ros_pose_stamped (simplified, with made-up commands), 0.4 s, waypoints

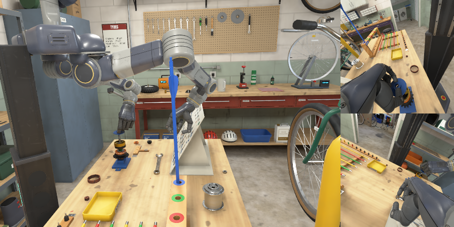R 374 -310 1057, -17 -19 -97, -73 68 0, 10, tips 18 30 106, 18 65 108, 6 44 74, -10 40 66, -22 39 59. L 252 -14 1024, -29 17 -94, 47 88 1, 8, tips 18 -30 107, 19 -62 108, 7 -45 63, -10 -43 56, -22 -41 51. Base. Camera -221 -1005 1393, 60 76 -26, 78 -63 -3
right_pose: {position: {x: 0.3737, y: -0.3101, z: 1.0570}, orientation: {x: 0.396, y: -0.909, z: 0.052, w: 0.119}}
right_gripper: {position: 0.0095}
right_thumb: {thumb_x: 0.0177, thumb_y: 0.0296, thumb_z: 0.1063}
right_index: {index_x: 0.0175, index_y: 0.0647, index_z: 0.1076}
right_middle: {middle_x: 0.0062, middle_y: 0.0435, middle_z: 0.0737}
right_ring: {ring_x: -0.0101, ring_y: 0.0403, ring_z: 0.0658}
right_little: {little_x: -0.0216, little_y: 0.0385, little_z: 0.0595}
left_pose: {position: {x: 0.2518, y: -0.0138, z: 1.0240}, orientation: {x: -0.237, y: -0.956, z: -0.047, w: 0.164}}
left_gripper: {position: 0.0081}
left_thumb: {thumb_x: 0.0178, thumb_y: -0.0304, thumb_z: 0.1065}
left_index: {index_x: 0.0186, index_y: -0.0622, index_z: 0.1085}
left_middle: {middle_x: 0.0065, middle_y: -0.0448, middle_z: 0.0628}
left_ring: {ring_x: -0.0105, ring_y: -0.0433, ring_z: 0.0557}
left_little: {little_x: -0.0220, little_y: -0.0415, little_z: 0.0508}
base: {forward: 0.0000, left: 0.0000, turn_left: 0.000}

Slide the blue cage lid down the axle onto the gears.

right_pose: {position: {x: 0.3730, y: -0.3103, z: 1.0561}, orientation: {x: 0.401, y: -0.907, z: 0.052, w: 0.118}}
right_gripper: {position: 0.0102}
right_thumb: {thumb_x: 0.0177, thumb_y: 0.0289, thumb_z: 0.1065}
right_index: {index_x: 0.0173, index_y: 0.0643, index_z: 0.1075}
right_middle: {middle_x: 0.0062, middle_y: 0.0437, middle_z: 0.0740}
right_ring: {ring_x: -0.0101, ring_y: 0.0402, ring_z: 0.0658}
right_little: {little_x: -0.0214, little_y: 0.0386, little_z: 0.0595}
left_pose: {position: {x: 0.2518, y: -0.0133, z: 1.0195}, orientation: {x: -0.237, y: -0.956, z: -0.047, w: 0.164}}
left_gripper: {position: 0.0000}
left_thumb: {thumb_x: 0.0178, thumb_y: -0.0365, thumb_z: 0.1031}
left_index: {index_x: 0.0193, index_y: -0.0539, index_z: 0.1043}
left_ring: {ring_x: -0.0107, ring_y: -0.0437, ring_z: 0.0554}
left_little: {little_x: -0.0213, little_y: -0.0407, little_z: 0.0515}
base: {forward: 0.0002, left: 0.0002, turn_left: 0.001}
